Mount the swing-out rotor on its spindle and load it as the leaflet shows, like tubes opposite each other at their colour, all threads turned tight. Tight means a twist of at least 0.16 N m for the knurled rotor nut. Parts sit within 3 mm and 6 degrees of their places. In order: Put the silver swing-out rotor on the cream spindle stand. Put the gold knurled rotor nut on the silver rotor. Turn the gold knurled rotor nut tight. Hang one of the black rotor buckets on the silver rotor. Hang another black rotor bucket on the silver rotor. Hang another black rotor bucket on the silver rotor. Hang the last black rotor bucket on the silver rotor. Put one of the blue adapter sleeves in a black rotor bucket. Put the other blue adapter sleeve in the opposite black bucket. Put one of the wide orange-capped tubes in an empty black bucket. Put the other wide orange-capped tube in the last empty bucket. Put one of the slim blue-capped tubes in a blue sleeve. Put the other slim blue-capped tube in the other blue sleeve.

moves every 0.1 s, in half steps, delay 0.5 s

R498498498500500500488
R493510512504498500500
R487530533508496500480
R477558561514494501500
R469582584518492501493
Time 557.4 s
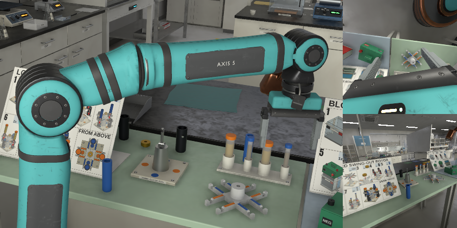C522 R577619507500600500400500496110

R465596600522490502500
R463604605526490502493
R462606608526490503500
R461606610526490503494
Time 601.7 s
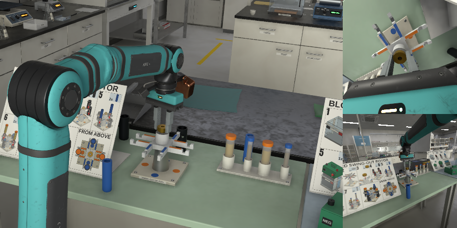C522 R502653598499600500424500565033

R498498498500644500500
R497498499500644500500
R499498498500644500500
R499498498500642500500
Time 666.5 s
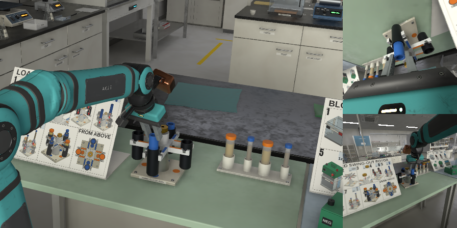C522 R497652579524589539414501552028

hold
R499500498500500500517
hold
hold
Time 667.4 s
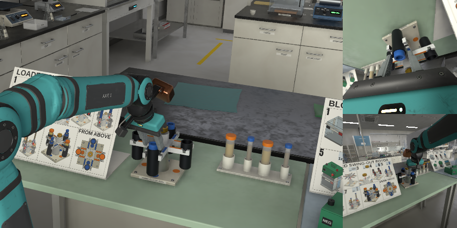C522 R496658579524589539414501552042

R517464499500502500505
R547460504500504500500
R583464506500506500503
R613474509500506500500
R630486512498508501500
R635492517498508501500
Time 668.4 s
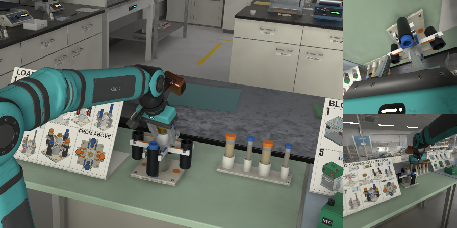C522 R507652580525589538416500554053

R610496580499508498500
R601500586
R594504587500506500500
R578512578500506500500
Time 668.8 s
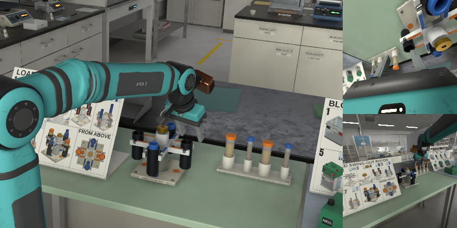C522 R528651584525590537418500557056

R561520562500506500500
R539518539
hold
hold
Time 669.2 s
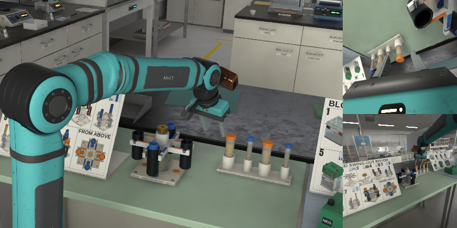C522 R544651594527590535420500560056

hold
hold
hold
R502516503502500499500
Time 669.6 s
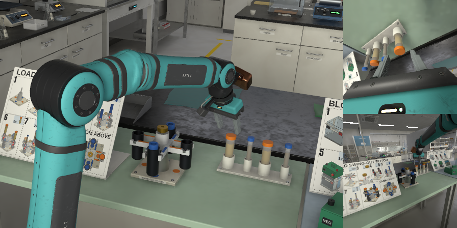C522 R557654607527590534422500563056

R505534509
R506550510
R503550510
R500534504
hold
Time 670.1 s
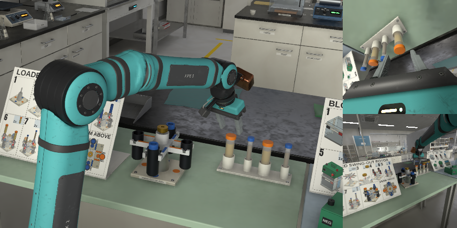C522 R558654608528590534422500563056

hold
R499500498500500500472
hold
hold
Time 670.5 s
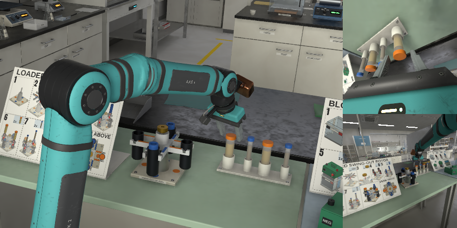C522 R559662609528590534422500563056

hold
hold
R499498498502500499493
R499498498502500499504
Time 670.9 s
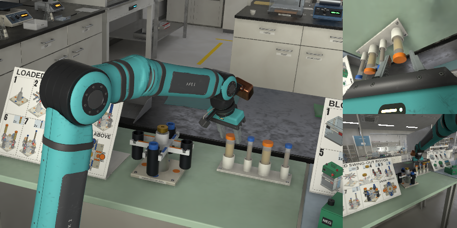C522 R559663610528590534422500563039

hold
hold
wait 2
R499474498
R499452498
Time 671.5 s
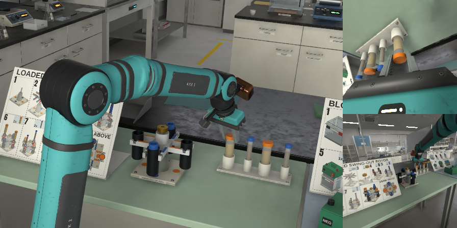C522 R559663610528590535422500563033

R498428497500500500500
R496416498
R491398501500494500500
R481384504500488500500
R460376508500482500500
R436380514500478500500
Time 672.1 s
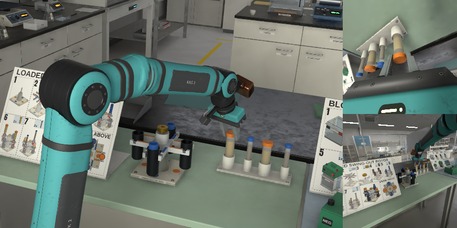C522 R559660610528590535422500563033

R408402523502478499500
R385426529502478499500
R368452529500478500500
R359470526500478500500
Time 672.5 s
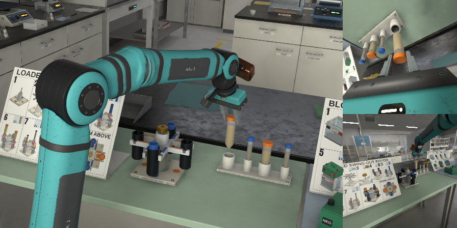C522 R558644610527590535420500560033

R353482515501480502500
R351486505501480502500
R349488491501480502500
R351488477501480502500
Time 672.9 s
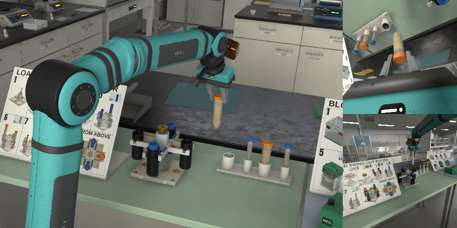C522 R544630614523589539414501551033

R355490463501480502500
R358492453502480501500
R366504450500480502500
R375518451500480500500
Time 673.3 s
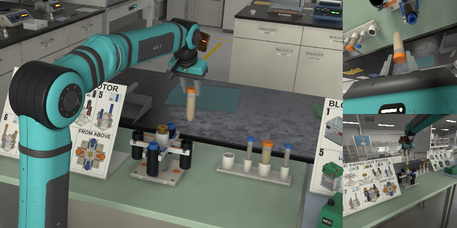C522 R521627617519589541409501541033

R402536459500482500500
R429546471500486502500
R460540482
R481524490500496502500
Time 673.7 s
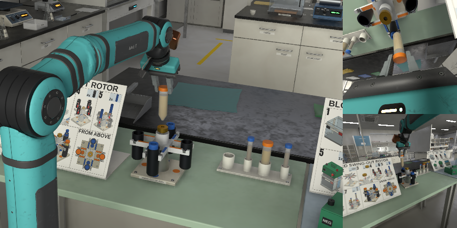C522 R499626612514589543405500531033

R494508494
hold
hold
hold
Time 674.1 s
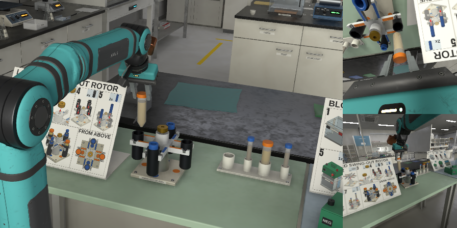C522 R485630606511589544403501523033

hold
hold
R500498498
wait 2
R500510496
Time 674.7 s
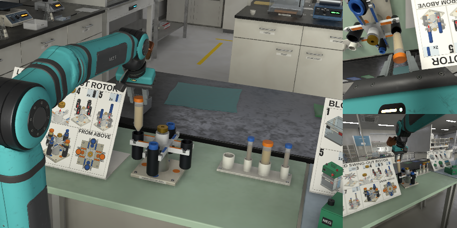C522 R483633605509589544402500521033

R500522496
R500538496498500500500
R500548498
R500554498
R500558498
R500556498
R500558498
R500554498
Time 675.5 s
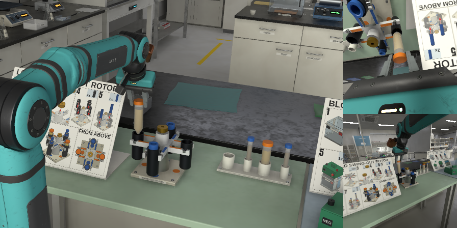C522 R483636605509589544402500521033

R500550498
R498540498
R498532498
R498520498
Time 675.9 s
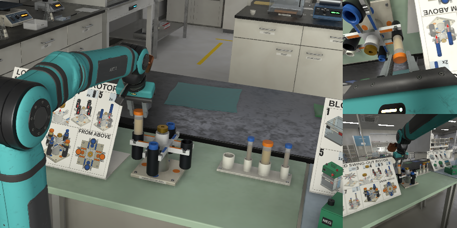C522 R483644605509590543402500521033

hold
hold
hold
R500500498500500500517
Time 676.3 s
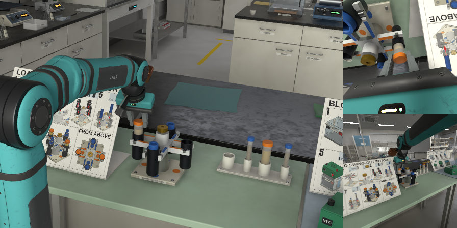C522 R483653605509590543402500521033

hold
R500498498
hold
hold
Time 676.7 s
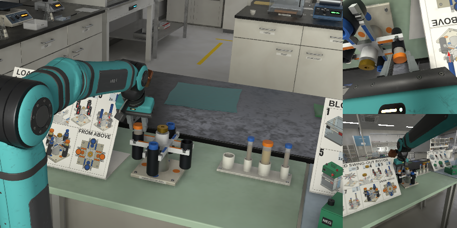C522 R483656605509590543402500521033

R500494498
R500490498
R500472498
R504454498500504500500
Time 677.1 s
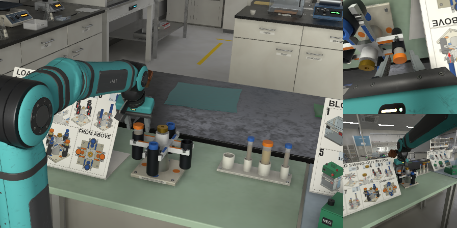C522 R483657605509590543402500521050

R526440496500514500500
R554438496500528500500
R590450493500538500500
R618464494500544500503
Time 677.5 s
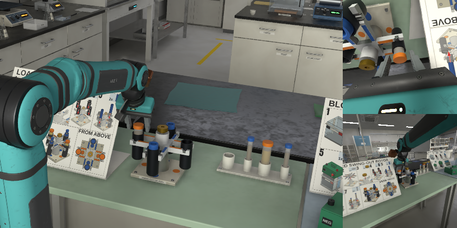C522 R483656605509590543402500521050

R637480492500546498500
R646492492500546498500
R650500490499546498500
R650506489499546498500
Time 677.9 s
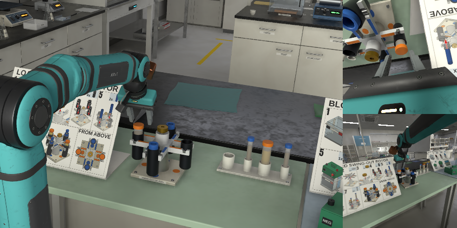C522 R485650605511590543403500524050

R652508489501544497500
R651508489501544497500
R651508489501544497500
R648508489499544498500
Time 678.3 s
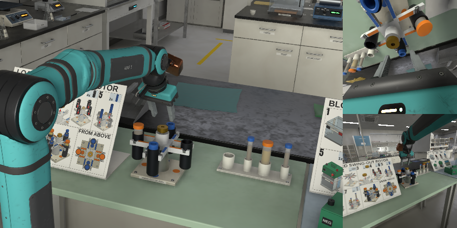C522 R505645604521590539413499549053

R649510488499542498500
R648510488499542499503
R647510488500542497500
R644512489500542497500
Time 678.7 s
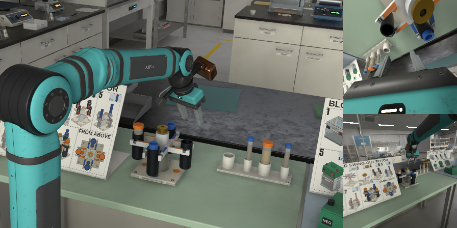C522 R529646603529590533427499568053

R638514489500542497500
R632518490498540499500
R611522491498538499500
R589526492499530497500
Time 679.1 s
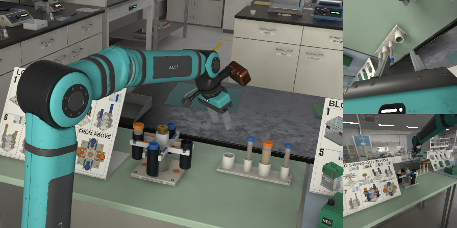C522 R549647602535590526442499581054

R556520494499522497500
hold
R510502497
hold
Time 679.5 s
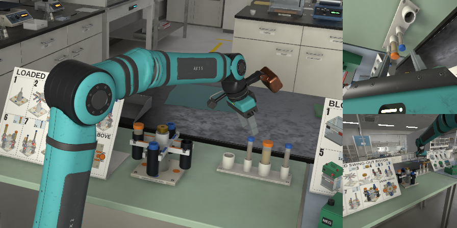C522 R574650600540590516464500593056

hold
hold
R503516499
R508534501
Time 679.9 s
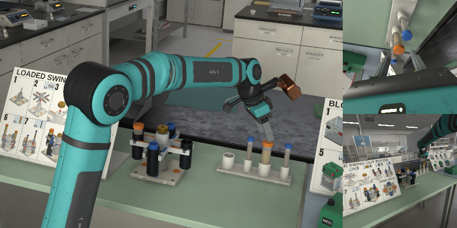C522 R586654599542590510478500597056

R510548502502498501500
R508548501
R504534500
R501518498
hold
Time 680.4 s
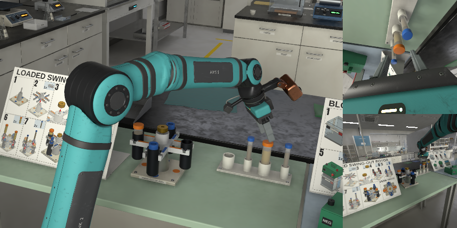C522 R586654599543590509478501598056

R499500497501500498472
hold
hold
hold
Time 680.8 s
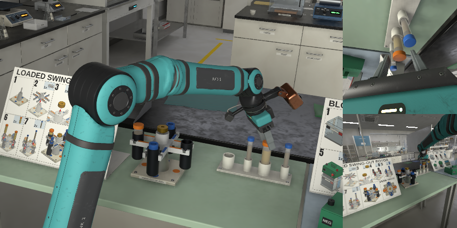C522 R588662600542590510477500597056

hold
hold
R499474497500500500494
R499452497
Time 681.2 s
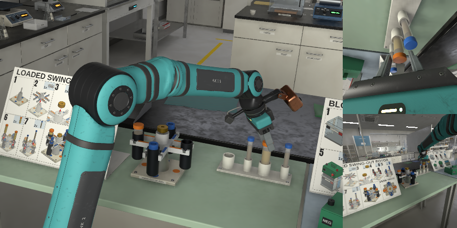C522 R588663600543590510477500597035

R497430497
R491420495500498500500
R468422483500488500500
R437426468500476500500
R407434452500468500500
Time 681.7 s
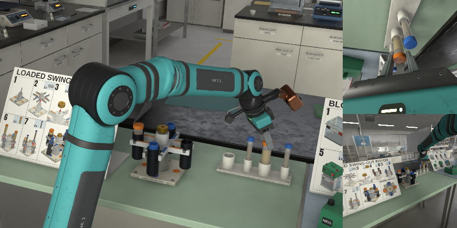C522 R588662600543590510477500597033

R388442442500464500500
R376452443502464501500
R370456450502462501500
R365458463502462501500
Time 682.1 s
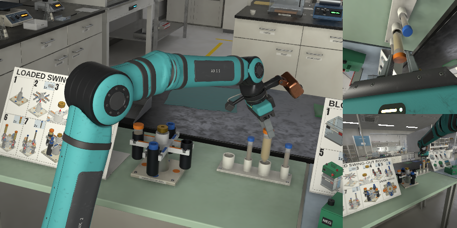C522 R587652599543590511476500597033

R361458476500460500500
R359458492500462500500
R359460507500462500500
R360464518501462501500
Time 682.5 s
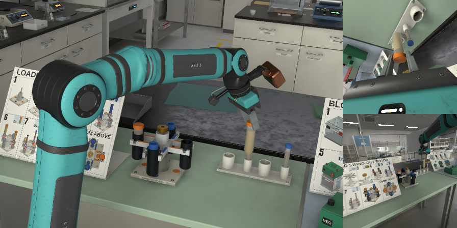C522 R569642591540590519457500590033

R365468525501462501500
R383482525501466502500
R406498521500472503500
R440504512499482503500
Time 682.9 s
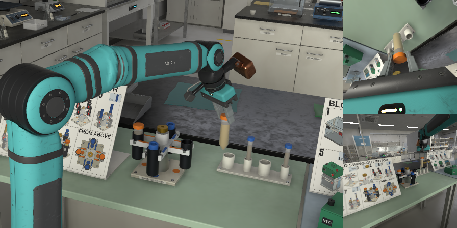C522 R548636587536589527439500579033

R468504506
hold
R496498500500498500500
hold
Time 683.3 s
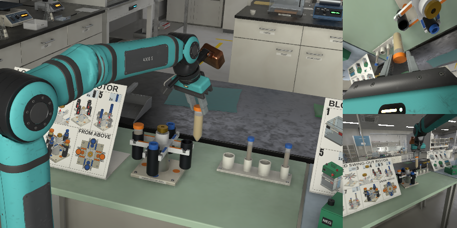C522 R528632591530589534425500566033

hold
R497508499
R498520501502500499500
R498536501
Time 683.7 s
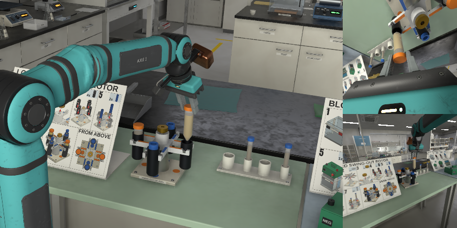C522 R522633592527590535421500561033

R499548498
R499554498
R498558497
R499556498
R498558497
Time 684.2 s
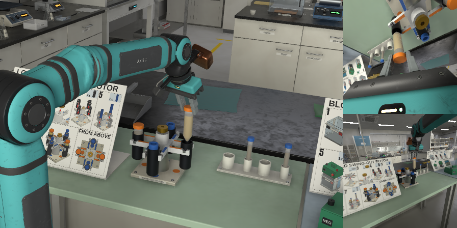C522 R522634593527590535421500561033

R499554498
R498552497
R499542498
R498532497
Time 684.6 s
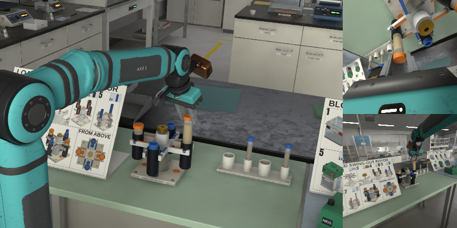C522 R522641593527589536421500561033

R499518498
hold
hold
hold
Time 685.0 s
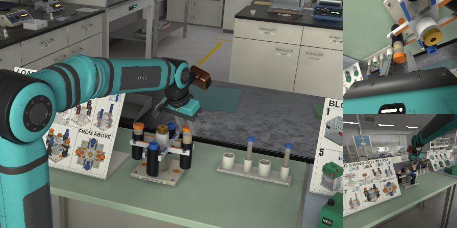C522 R522652593527589536421500561033

hold
R498498497500500500517
hold
hold
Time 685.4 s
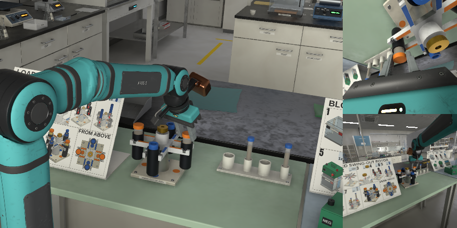C522 R522656593527589536421500561033

hold
hold
R497494499
R499488498
R500470500
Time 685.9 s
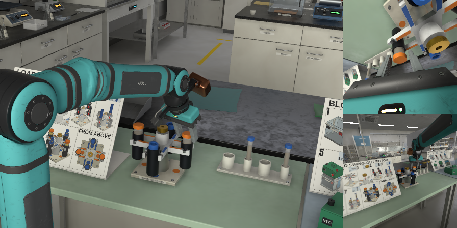C522 R522656593527589536421500561046

R509454500500500500497
R542452508500500500497
R582458515
R617474523
R638486525500502500500
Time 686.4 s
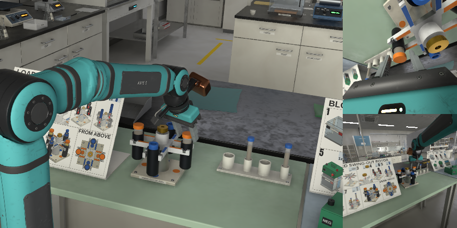C522 R522655593527589536421500561050

R647494527
R648500526
R645506527499502498497
R637510525
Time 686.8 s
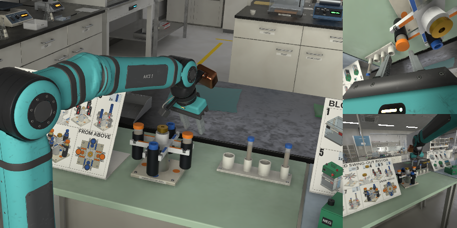C522 R527650594527590535421500561047

R617518522
R592524515
R559518509
hold
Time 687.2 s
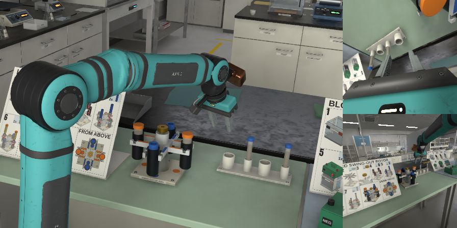C522 R552648599527590535421499561047

R512502500502502499500
hold
hold
hold
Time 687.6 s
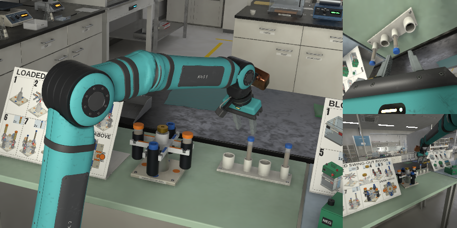C522 R570652602527590534421500562044

R501514502
R504532507
R505546509
R504546507
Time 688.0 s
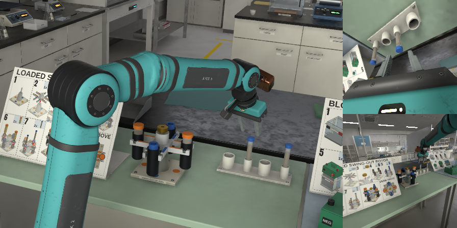C522 R573653603527590535422500562044

R502532503
hold
hold
R497500499500500500472
